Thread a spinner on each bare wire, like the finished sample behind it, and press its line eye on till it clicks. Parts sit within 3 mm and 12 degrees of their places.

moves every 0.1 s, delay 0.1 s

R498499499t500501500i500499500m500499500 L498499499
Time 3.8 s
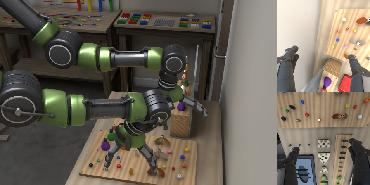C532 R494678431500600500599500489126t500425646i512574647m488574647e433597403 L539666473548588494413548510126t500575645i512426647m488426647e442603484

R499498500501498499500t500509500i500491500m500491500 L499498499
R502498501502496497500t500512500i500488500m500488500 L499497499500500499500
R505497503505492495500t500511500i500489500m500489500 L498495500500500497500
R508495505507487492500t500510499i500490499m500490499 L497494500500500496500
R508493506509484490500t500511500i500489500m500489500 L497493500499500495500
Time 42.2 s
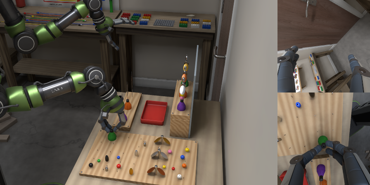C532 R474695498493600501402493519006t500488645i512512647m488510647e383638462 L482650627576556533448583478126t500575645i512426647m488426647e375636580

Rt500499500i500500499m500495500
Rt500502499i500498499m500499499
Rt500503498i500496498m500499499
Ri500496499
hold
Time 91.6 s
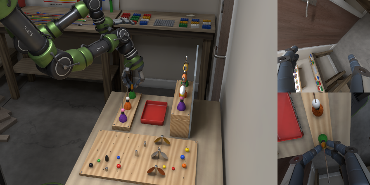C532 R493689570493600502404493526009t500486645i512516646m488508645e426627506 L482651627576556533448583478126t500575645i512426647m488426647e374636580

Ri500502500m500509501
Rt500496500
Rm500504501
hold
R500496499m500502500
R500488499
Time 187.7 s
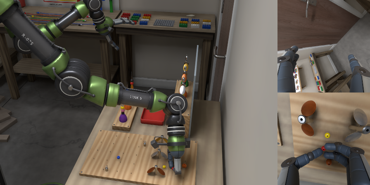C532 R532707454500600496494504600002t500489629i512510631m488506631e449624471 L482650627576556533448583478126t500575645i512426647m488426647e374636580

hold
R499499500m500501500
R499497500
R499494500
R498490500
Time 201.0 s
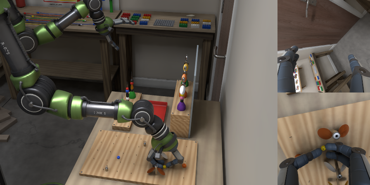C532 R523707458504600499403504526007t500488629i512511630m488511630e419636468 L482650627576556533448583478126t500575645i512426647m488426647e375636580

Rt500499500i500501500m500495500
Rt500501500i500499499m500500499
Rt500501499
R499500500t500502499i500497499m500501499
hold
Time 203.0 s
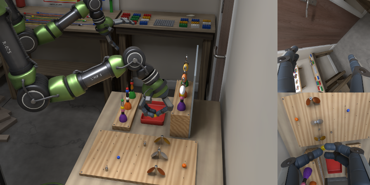C532 R515671489502600499403502525002t500489629i512510631m488507630e415637473 L482650627576556533448583478126t500575645i512426647m488426647e375636580

R483483561
R483485561501500502500
R483488561
R483490561501499502500
R483492562
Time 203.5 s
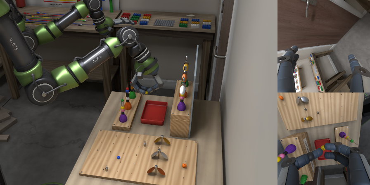C532 R507664517500600500403500524002t500489629i512510631m488507630e418636480 L482650627576556533448583478126t500575645i512426647m488426647e375636580

R483494562501499502500
R483496562
R483498562501499502500
R483500562
R483502561
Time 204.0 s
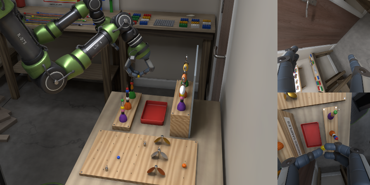C532 R499662545498600500403498523002t500489629i512510631m488507630e422633492 L482650627576556533448583478126t500575645i512426647m488426647e375636580

R484504558
R486506548501500501500
R489507536
R493508522
R496507512
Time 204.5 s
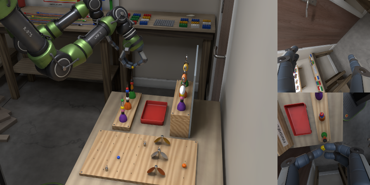C532 R493665568496600500403496523002t500489629i512510631m488507630e425628504 L482651627576556533448583478126t500575645i512426647m488426647e374636580

R498505504
R499503501
hold
hold
hold
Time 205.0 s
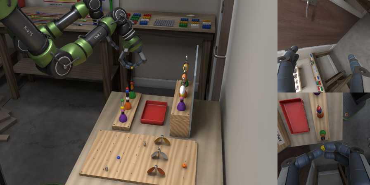C532 R493667570496600501403496522002t500489629i512510631m488507630e425627506 L482650627576556533448583478126t500575645i512426647m488426647e374636580

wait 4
R499499498
R499499497
hold
hold
hold
R499504500t500501500i500497498
R498508500
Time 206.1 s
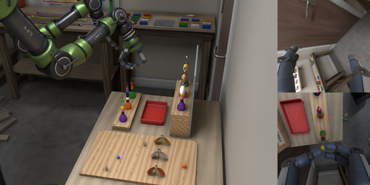C532 R493667569496600501403496522002t500489629i512510631m488507630e425627506 L482650627576556533448583478126t500575645i512426647m488426647e374636580

R498509500
R498507499
R499504499
R499504499
R500503499
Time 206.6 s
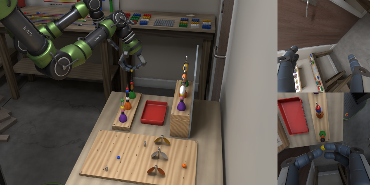C532 R492670570496600501403496522002t500489629i512510631m488507630e425627505 L482650627576556533448583478126t500575645i512426647m488426647e374636580

R499503499
R499502499
hold
hold
hold
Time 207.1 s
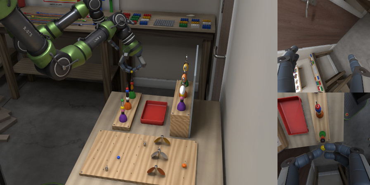C532 R492672570496600501403496522002t500489629i512510631m488507630e425627505 L482650627576556533448583478126t500575645i512426647m488426647e374636580

R500504499
R500509499
R500514499
R499517499
R499517498
R499514499
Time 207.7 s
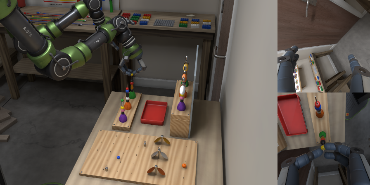C532 R492676570496600501403496523002t500489629i512510631m488507630e424628505 L482650627576556533448583478126t500575645i512426647m488426647e374636580

R499508499
R499503499
hold
hold
hold
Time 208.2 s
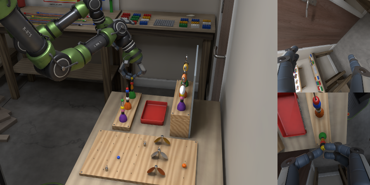C532 R492680570496600501403496522002t500489629i512510631m488507630e424628505 L482650627576556533448583478126t500575645i512426647m488426647e374636580

hold
Rt500498503i500501502m500503504
Rt500483514i500516513m500518514
Rt500458519i500538519m500543519
Rt500443514i500554515m500555515
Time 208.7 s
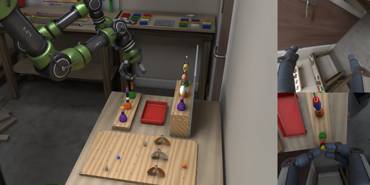C532 R492680570496600501403496522009t500486633i512512634m488511634e424628505 L482650627576556533448583478126t500575645i512426647m488426647e374636580

Rt500454504i500550504m500546505
hold
Rt500488497m500515497
Ri500506498
Rt500497499i500501499m500504498
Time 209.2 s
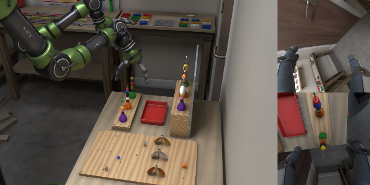C532 R492680570496600501403496522125t500428646i512572647m488569648e424628505 L482650627576556533448583478126t500575645i512426647m488426647e374636580

R500495499t500510499i500491499m500491499
R500488499t500512500i500488500m500489500
R500475497t500511500i500488500m500489500
R501463494t500511500i500488500m500489500
R504459482500502500500t500511500i500488500m500489500
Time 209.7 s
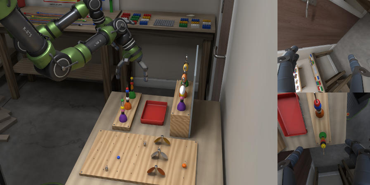C532 R492676569496600501403496522109t500436646i512562647m488562647e424628505 L482651627576556533448583478126t500575645i512426647m488426647e374636580

R508461465500505500500t500511500i500488500m500489500
R512471450499510500500t500511500i500488500m500489500
R514480440500516501500t500511500i500488500m500489500
R515489436500520501500t500511500i500488500m500489500
R516495435500522501500t500511500i500488500m500489500
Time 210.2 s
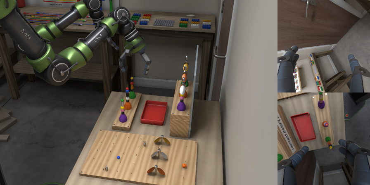C532 R497661554497600502406496533077t500452646i512545647m488547647e425630499 L482650627576556533448583478126t500575645i512426647m488426647e374636580

R516499436499522501500t500511500i500488500m500488500
R516502436499522501500t500512500i500488500m500488500
R515505436500522500500t500512500i500488500m500488500
R515507436500522500500t500513500i500488500m500487500
R515510436500522500500t500513500i500488500m500487500
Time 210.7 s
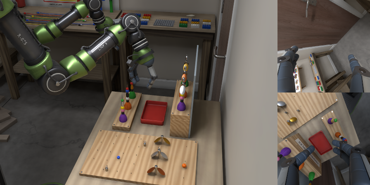C532 R505661525496600504422495563043t500469646i512528647m488530647e425633489 L482651627576556533448583478126t500575645i512426647m488426647e374636580

R516512437500522500500t500503499i500498499m500497499
R515515437500522501500t500504499i500497499m500496499
R515517438500522501500t500502499
R514520439500522500500t500505499i500496500m500496500
R514523441500522500500i500497500
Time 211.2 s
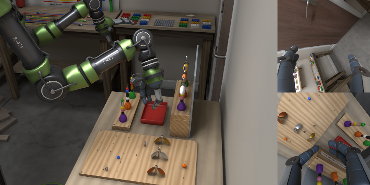C532 R512667497496600506449493585023t500479645i512519646m488520646e427633480 L482650627576556533448583478126t500575645i512426647m488426647e374636580

R513528444500519500500m500498500
R513533447500515500500t500500501i500501500
R510535457499509499500t500501500i500499500m500499500
R507532470499504499500t500498500i500501500m500501500
R503525483t500502500i500498500m500498500
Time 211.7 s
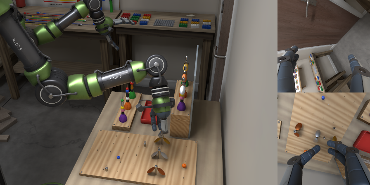C532 R519681473497600507473492596018t500482645i512517646m488517646e430633474 L482650627576556533448583478126t500575645i512426647m488426647e374636580

R501518493
R499511498t500502500
R499505500t500499500i500501500m500499500
R499502500t500499500i500501500
hold
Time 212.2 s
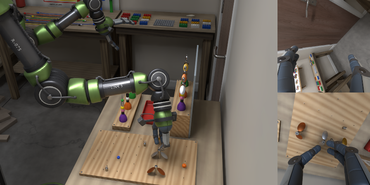C532 R520689468498600507474493596015t500484645i512515646m488516646e430633473 L482650627576556533448583478126t500575645i512426647m488426647e374636580

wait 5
R498499501
hold
hold
hold
R499504500
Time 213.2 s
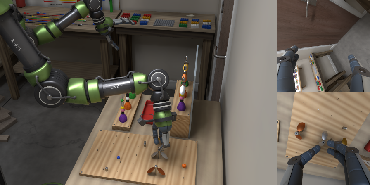C532 R520689468498600507474493596016t500483645i512516646m488516646e430633473 L482650627576556533448583478126t500575645i512426647m488426647e374636580

R499509500
R499513500
R499514500
R499513500
R499509500
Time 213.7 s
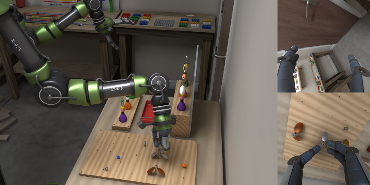C532 R520693468498600507474493596016t500483645i512516646m488516646e430633473 L482650627576556533448583478126t500575645i512426647m488426647e374636580

R499505500
hold
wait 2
Rt500504500i500496500m500496500
hold
Rm500495500
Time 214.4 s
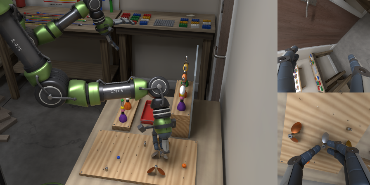C532 R520696468498600507474493596015t500483645i512516646m488515646e430633473 L482650627576556533448583478126t500575645i512426647m488426647e374636580

Rt500504500i500496500m500495500
Rt500504500i500496500m500495500
Rt500504500m500495500
Rt500499500i500501500m500495500
Rt500501499i500499499m500499499
